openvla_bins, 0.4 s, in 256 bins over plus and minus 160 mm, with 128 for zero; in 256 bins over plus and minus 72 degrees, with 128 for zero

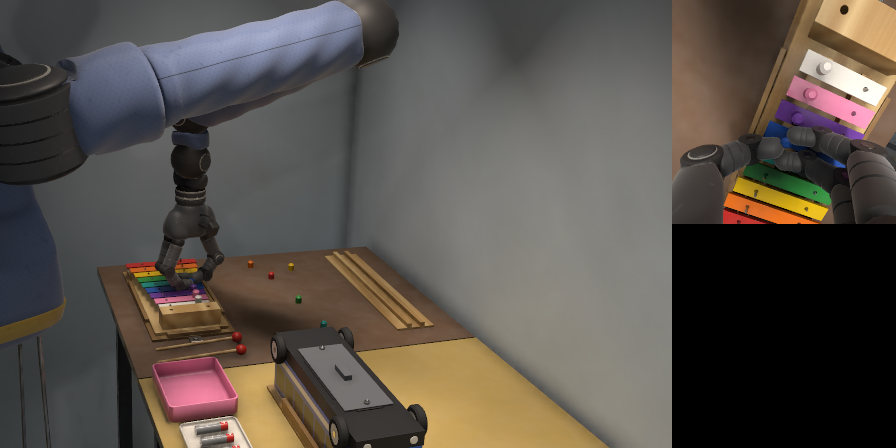R -298 125 1800, -6 95 30, -75 16 -64, 0, tips 0 -12 156, 15 12 158, -15 0 156. Base. Camera 719, 6 -95 -31

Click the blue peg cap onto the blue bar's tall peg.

128 123 127 128 128 128 1 128 118 132 128 139 131 128 133 130 128 128 128
